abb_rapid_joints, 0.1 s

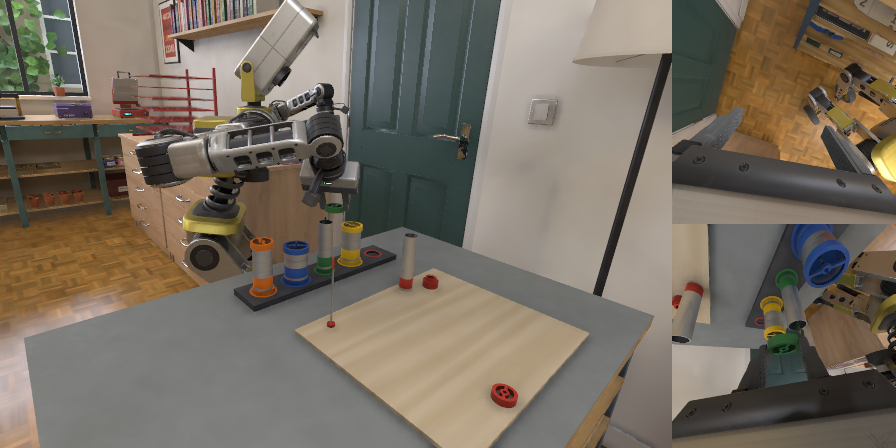R joints 98 119 -86 114 -50 91 -74, 243 -407 197, 18 62 -76, -96 28 0, 41. L joints 106 86 -78 133 -70 99 3, 299 295 226, 11 -13 -98, -74 -68 0, 110. Torso joints 312. Base. Camera 145 -1204 427, 12 94 -32, 99 -11 4
T_ROB_R: MoveAbsJ [97.8,118.9,-86.1,114.2,-49.9,91.2,-73.8], vmax, fine, tool0;
T_ROB_R: g_MoveTo 40.8;
T_ROB_L: MoveAbsJ [105.6,85.9,-78.0,132.6,-70.0,99.2,2.9], vmax, fine, tool0;
T_ROB_L: g_MoveTo 110.0;
Set_torso [312.4];
Set_base [0.0,0.0,0.0];

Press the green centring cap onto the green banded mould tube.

T_ROB_R: MoveAbsJ [97.7,119.5,-85.9,115.9,-49.8,90.5,-73.0], vmax, fine, tool0;
T_ROB_R: g_MoveTo 30.8;
